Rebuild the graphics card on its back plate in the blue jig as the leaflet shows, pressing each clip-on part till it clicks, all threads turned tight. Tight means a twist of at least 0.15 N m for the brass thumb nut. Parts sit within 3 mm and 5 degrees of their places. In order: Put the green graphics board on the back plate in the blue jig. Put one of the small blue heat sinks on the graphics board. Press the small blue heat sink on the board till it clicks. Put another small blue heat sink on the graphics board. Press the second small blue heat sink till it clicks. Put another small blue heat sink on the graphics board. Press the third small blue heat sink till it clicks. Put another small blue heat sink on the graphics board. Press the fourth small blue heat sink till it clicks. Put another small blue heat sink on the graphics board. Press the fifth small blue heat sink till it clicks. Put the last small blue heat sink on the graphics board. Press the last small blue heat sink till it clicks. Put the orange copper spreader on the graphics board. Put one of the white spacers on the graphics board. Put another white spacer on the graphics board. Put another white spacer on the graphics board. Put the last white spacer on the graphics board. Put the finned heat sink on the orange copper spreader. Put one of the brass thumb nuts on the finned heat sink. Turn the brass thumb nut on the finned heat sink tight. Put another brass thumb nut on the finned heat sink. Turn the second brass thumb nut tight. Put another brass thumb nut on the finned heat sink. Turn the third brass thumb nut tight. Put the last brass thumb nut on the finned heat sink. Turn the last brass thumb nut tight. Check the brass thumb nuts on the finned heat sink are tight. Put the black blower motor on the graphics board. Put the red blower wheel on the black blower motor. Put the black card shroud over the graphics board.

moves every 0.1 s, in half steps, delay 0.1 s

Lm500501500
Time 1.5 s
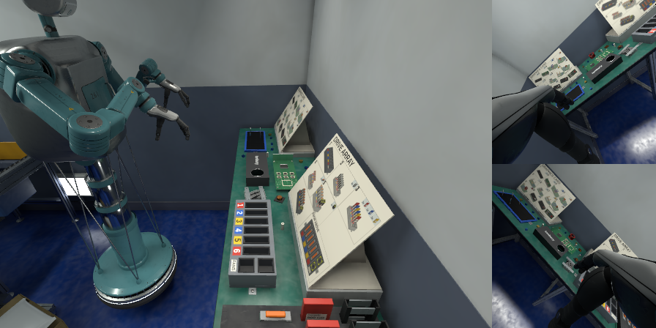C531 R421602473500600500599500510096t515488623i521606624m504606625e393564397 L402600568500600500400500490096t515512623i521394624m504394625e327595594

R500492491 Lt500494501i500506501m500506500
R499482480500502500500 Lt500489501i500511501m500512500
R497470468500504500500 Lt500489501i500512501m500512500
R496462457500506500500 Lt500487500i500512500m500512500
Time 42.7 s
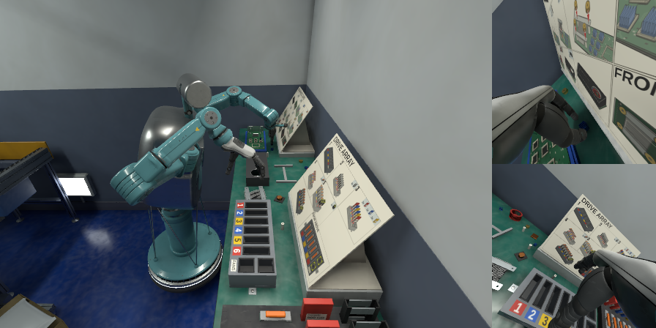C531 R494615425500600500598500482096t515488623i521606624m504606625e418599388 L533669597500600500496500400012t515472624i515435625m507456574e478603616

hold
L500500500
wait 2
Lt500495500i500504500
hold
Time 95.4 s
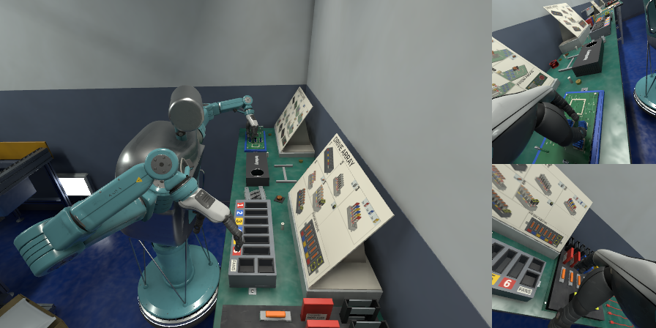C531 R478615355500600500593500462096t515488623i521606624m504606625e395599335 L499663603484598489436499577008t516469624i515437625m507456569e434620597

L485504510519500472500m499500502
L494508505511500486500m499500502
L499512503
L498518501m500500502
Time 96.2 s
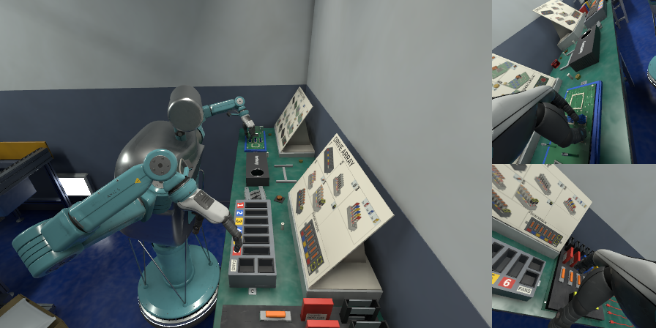C531 R477615354500600500593500462096t515488623i521606624m504606625e395598335 L498665604503600500436502577008t515471624i516439624m506456573e421624597

hold
Li499494503
Li499493503
L493536508t500501500i498491503
L493518508i498490503
L494498505i498489503
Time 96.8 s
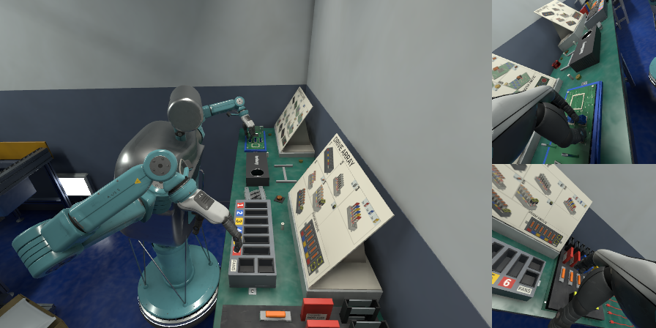C531 R477616355500600500593500462096t515488623i521606624m504606625e395599335 L498665604503600499436503577009t515471624i516439624m506456574e421624597

L496486502503496505500i499490502e499502498
L501480497502488504500e497506499
L503482496501474502500i500502499
L502492495500458500500i500505498
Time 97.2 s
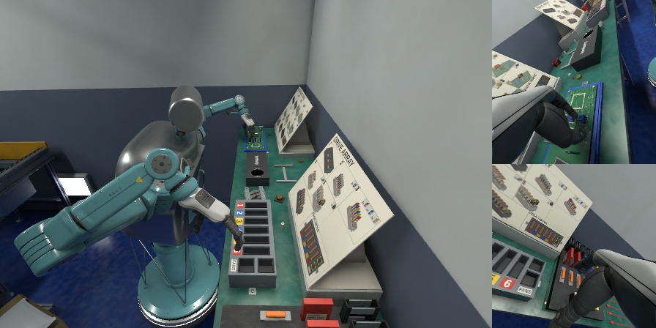C531 R478615355500600500593500462096t515488623i521606624m504606625e395599335 L498662605500600500433500574015t515472624i514429627m506456574e421625597

L503500494500446500500i500506498
L503500494500438500500
L503500494500436500500i500501500e456512489
L503500492500436500500
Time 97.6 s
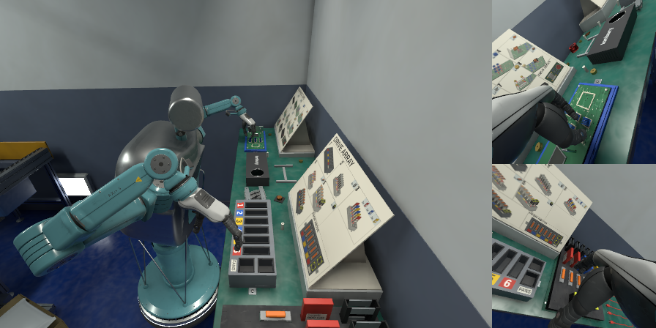C531 R477615355500600500593500462096t515488623i521606624m504606625e395598335 L498661604499600501411499546012t515472624i515434625m506456574e413626595

L504500491499438498500
L505500493499438498500
L503502494500438500500e484498495
L503500494500440500500
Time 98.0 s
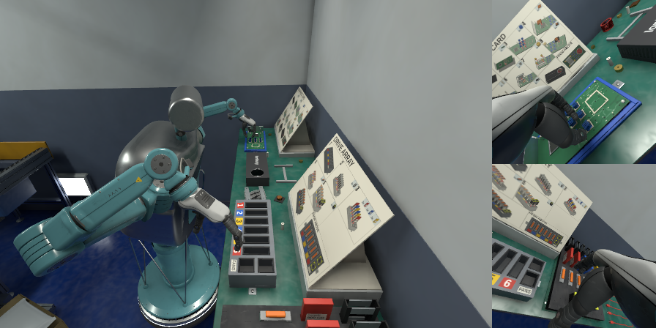C531 R477615355500600500593500462096t515488623i521606624m504606625e395599335 L499661602500600500400500502012t515472624i515434626m506456574e406627593

L503500494499452498500
L503500496499466498500
L501500497498480501500
hold
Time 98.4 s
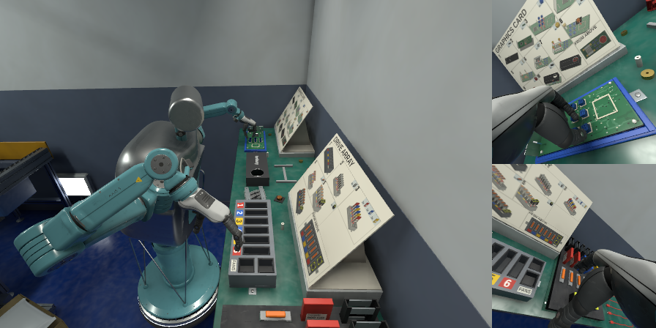C531 R477615355500600500593500462096t515488623i521606624m504606625e395599335 L500661601500600500405500468012t515472624i515434626m506456574e405626593

L500502500500500500500
hold
hold
L500504500500506500500
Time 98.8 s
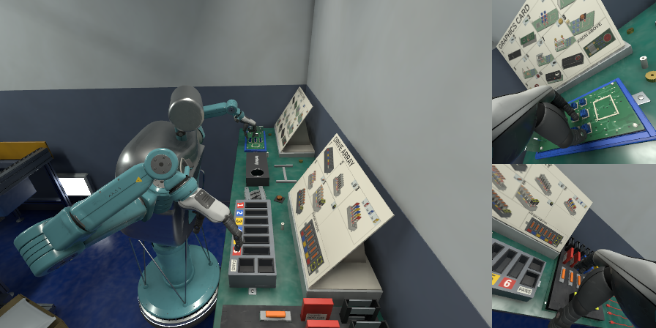C531 R477615355500600500593500462096t515488623i521606624m504606625e395599335 L500661601500600500406500465012t515472624i515434626m506456574e405625593

L498508501500514500500
L498510501500520500500
L498512501500524500500
L498514501500524500500
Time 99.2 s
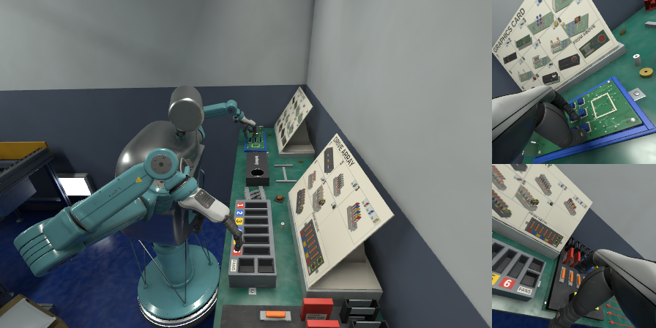C531 R477615355500600500593500462096t515488623i521606624m504606625e395599335 L499662601500600500404500473012t515472624i515434626m506456574e405626592

L498516501500520500500e502510499
L498518501500512500500
L500518500
L500512500
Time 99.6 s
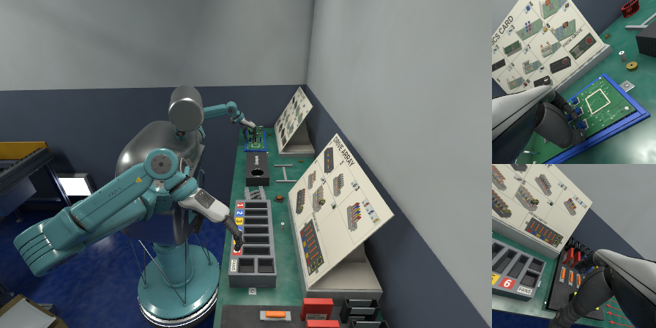C531 R477615355500600500593500462096t515488623i521606624m504606625e395599335 L499666601500600500401500487012t515472624i515434626m506456574e404627592

hold
L500502500
hold
hold
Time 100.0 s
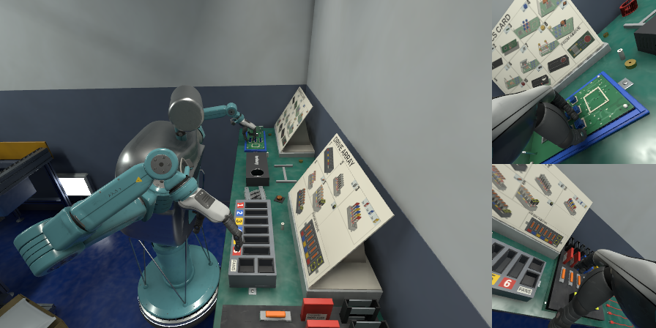C531 R477615355500600500593500462096t515488623i521606624m504606625e395599335 L499667601500600500401500487012t515472624i515434626m506456574e404627592

Lt501496500i501506500
hold
Lt500496500i500506500
Lt500496500i501506500
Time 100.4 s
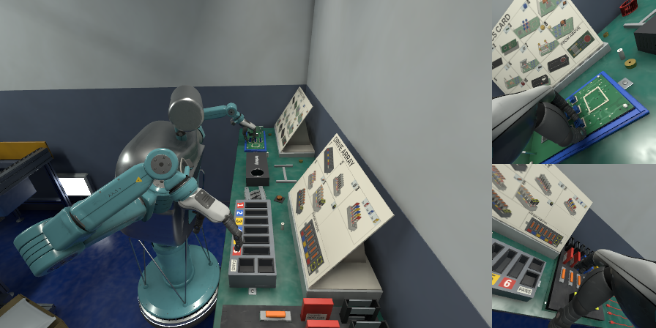C531 R477615355500600500593500462096t515488623i521606624m504606625e395599335 L499667601500600500401500487006t515468624i516440626m506456574e404627592

Lt500496500i501506500
Lt500498500i500501499
Lt500497499i500505498m500500499
Lm500500497
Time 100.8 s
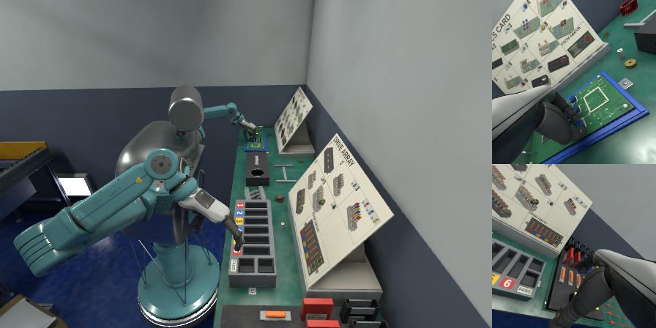C531 R477615355500600500593500462096t515488623i521606624m504606625e395599335 L499667601500600500401500487004t515467625i516441626m506456574e404627592

L500500500t500496499i501506499
Lm500500497
L500498500500502500500m500500497
L500492500500506500500
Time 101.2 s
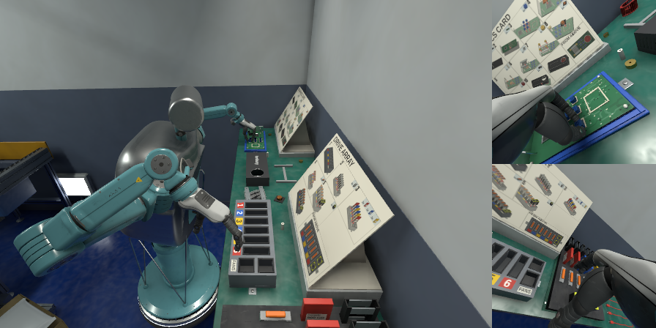C531 R477615355500600500593500462096t515488623i521606624m504606625e395599335 L499667601500600500401500487004t515468625i516442626m506456570e404627592

L500490500500510500500
L503492501500514500500
L503496501500518500500
L503498501500518500500
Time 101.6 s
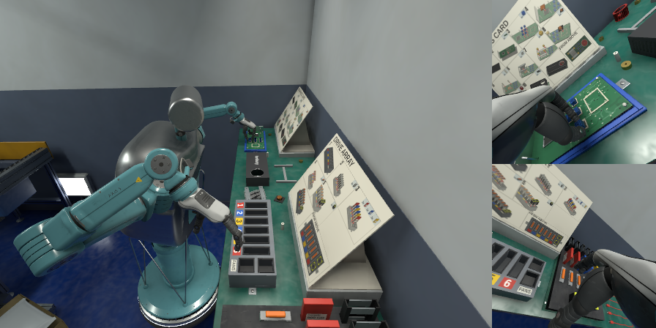C531 R477615355500600500593500462096t515488623i521606624m504606625e395599335 L499666601500600500400500495004t515468625i516443626m506456569e405627592

L502498499500512500500
L500498500500506500500
L500500500
hold
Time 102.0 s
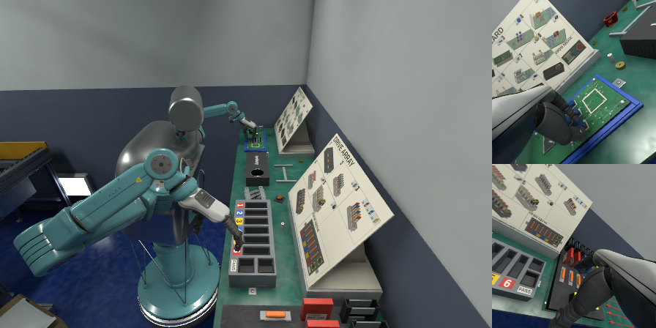C531 R477615355500600500593500462096t515488623i521606624m504606625e395599335 L500665601500600500400500503004t515468625i516443626m506456569e406627593

hold
L500500500
hold
L500502500500498500500
L503506501500494500500
L504508500498492501500t501495499m500500499
L502510499
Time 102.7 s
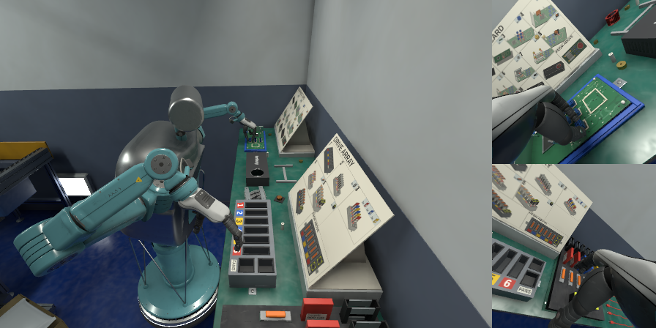C531 R477615355500600500593500462096t515488623i521606624m504606625e395599335 L500666601500600500400500499004t515468625i516443626m506456569e406626593

L500508500
L500504500
hold
hold
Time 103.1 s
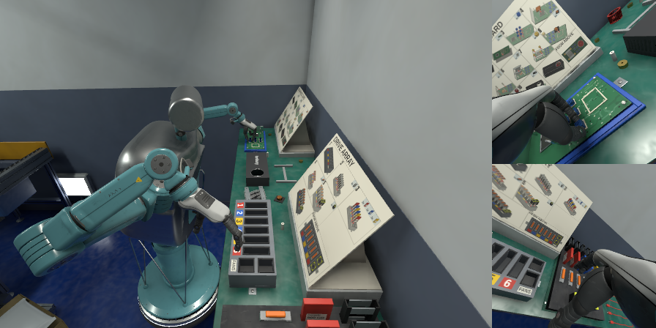C531 R477615355500600500593500462096t515488623i521606624m504606625e395599335 L500667601500600499400500499004t515468625i516443626m506456568e406626593

Lt500498499i500502499
Lt500499500i500500501
Lt500501500i500499500
Lt500502500i500498500
Lt500503500i500498499
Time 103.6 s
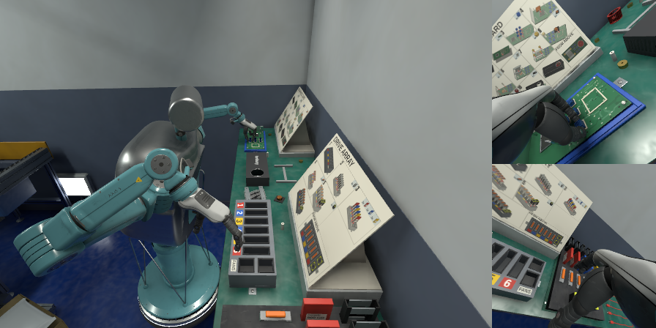C531 R477615355500600500593500462096t515488623i521606624m504606625e395599335 L500667601500600499400500499006t515469625i516441626m506456568e406626593

Lt500503500i499497500
Lt500503500i499494500m500500502
Lt500501500m500501503
Lt500499500m500501504
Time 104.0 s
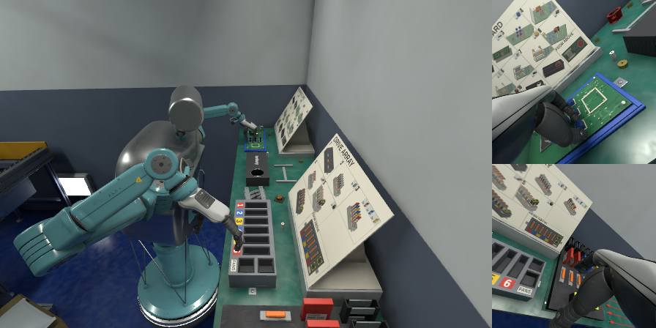C531 R477615355500600500593500462096t515488623i521606624m504606625e395599335 L500667601500600499400500499011t515472625i515437626m506456570e406626593

Li500498500m500501503
Lm500500502
Li500498500m500500502
L500492500
L500478500i499497500
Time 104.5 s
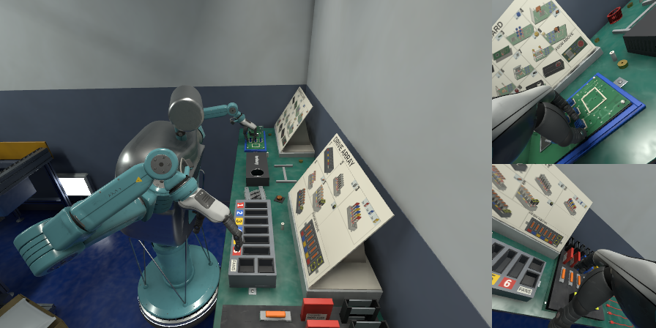C531 R477615355500600500593500462096t515488623i521606624m504606625e395599335 L500667601500600499400500499009t515471625i515437626m506457573e406626593

L489474501i499499500
L472486503e479512490
L468498503i500501500
L481504503
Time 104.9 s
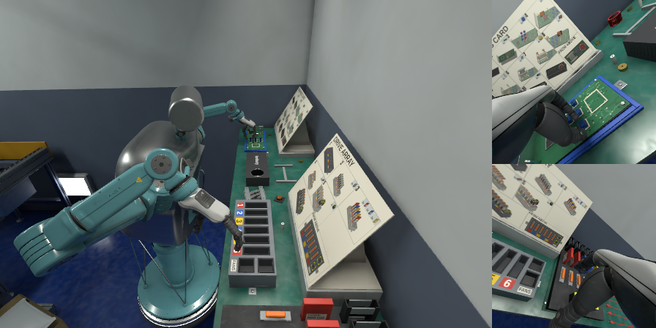C531 R478615355500600500593500462096t515488623i521606624m504606625e396599335 L498663602500600499400500499010t515471625i515435626m506457574e404627592

L494510501
L498518501
L497526499
L497536499
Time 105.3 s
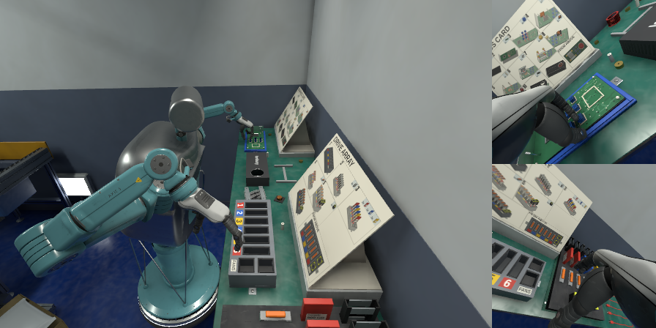C531 R477615355500600500593500462096t515488623i521606624m504606625e396599335 L495664602501600500400501499009t515471625i515437625m506457574e401628591

L496538500
Li500497501
L493536499499500507500i499496502
Li499495502
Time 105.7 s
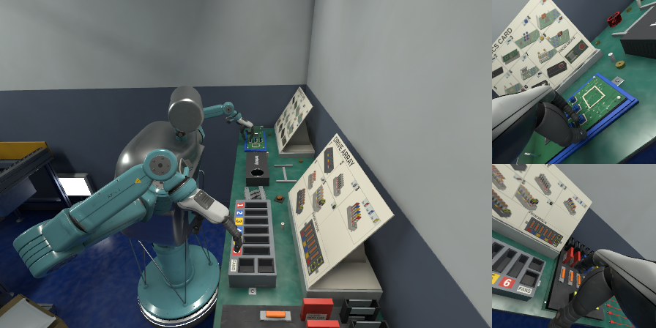C531 R477616355500600500593500462096t515488623i521606624m504606625e396599335 L496665602503600500400503498008t515471625i516439624m506457574e401628591

Li499494502
L493532499i499493502
L496516500i499493502
L497494499i499493502
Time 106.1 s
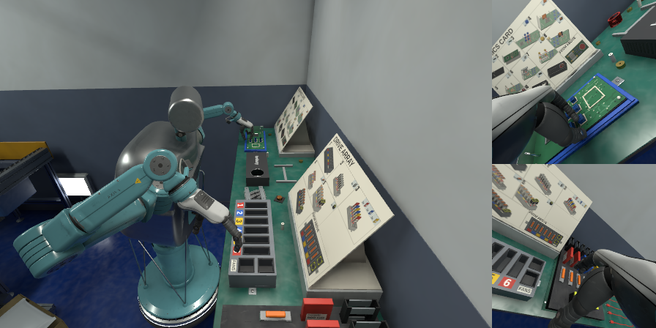C531 R477616355500600500593500462096t515488623i521606624m504606625e396599335 L496665602504600500400504498009t515471625i515438624m506457574e401628590

L500478500i499493502
L500464500i499496501e514498506
L499460498i500502500
L500464500i500504499
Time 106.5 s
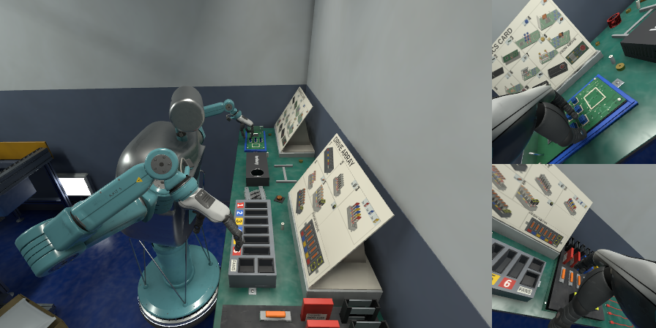C531 R478615355500600500593500462096t515488623i521606624m504606625e396599335 L495661602500600500400500499012t515471625i515431627m506457574e402627591

L500478500i501504499
hold
hold
hold
